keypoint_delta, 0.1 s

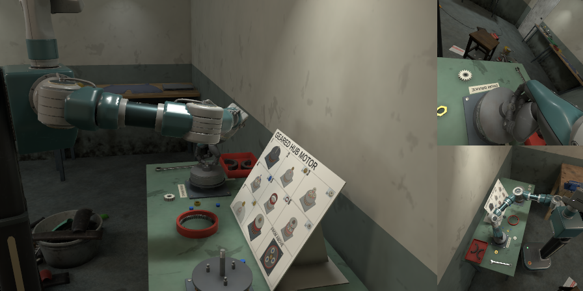R -37 495 1239, 1 100 -1, -80 1 60, 4, tips 17 34 105, 18 61 107, 6 45 63, -10 43 56, -22 42 51. Base. Camera 585, 0 32 95, 100 -1 0

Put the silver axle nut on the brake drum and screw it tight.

R502500498489501498509500504t501506498i501493497m500499500r500500500l501499501 B500500500
